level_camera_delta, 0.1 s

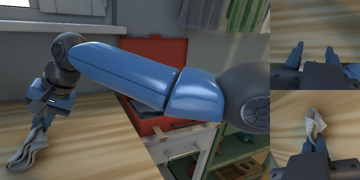R -231 259 325, -48 88 3, 86 46 25, 12. L -157 223 20, -33 81 49, 95 29 15, 55. Base. Camera 1103, 2 41 91, 100 -5 0

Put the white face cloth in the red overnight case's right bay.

R500480500505504496495 L500500500
